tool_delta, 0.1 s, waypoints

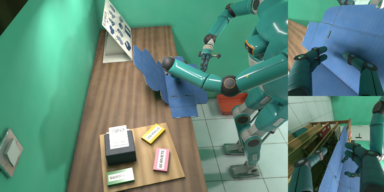R 296 892 1158, -29 33 -90, -9 -94 -32, 44, tips 0 -31 145, 12 30 146, -12 30 146. L 131 877 1112, 22 77 60, 38 51 -78, 39, tips 0 25 143, 12 -31 147, -12 -31 147. Base. Camera 907, -4 68 73, 100 6 0

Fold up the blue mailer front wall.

R475548523500501498501t500500500i500500500m500500500 L496504509500499501516t500517504i500500500m500500500 B500500500
